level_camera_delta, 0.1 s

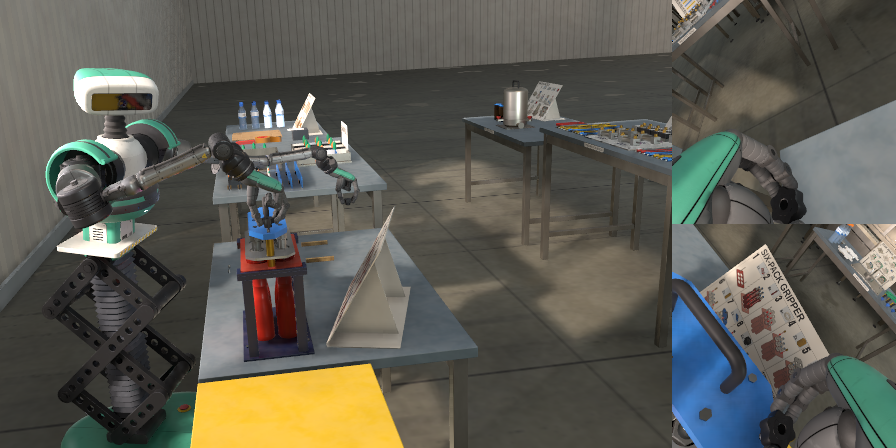R -191 445 1599, 0 100 -1, 88 0 47, 24, tips 15 26 124, 23 65 124, 6 65 124, -10 43 56, -22 42 51. L 11 644 2526, 0 100 1, -92 1 -39, 24, tips 15 -26 124, 23 -65 125, 5 -65 125, -10 -43 56, -22 -41 51. Base. Camera 799, -2 28 96, 100 5 0

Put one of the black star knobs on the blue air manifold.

R500503500500500500485t501522493i499492498m500488495r500500500l501499501 L500500500500500500485t502479494i499511497m500511496r500501500l501501501
